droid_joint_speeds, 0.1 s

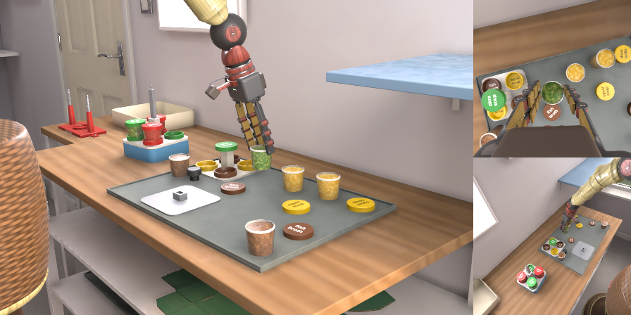R joints 20 26 35 83 6 21 -13, 670 -222 915, 27 -6 -96, -22 -98 0, 52. Torso joints 283. Base. Camera -173 -1149 1259, 61 74 -29, 76 -64 -4

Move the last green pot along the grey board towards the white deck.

[-0.11, 0.12, -0.01, -0.08, -0.14, -0.02, 0.06, 0.62, 0.000, 0.000, 0.000, 0.00]
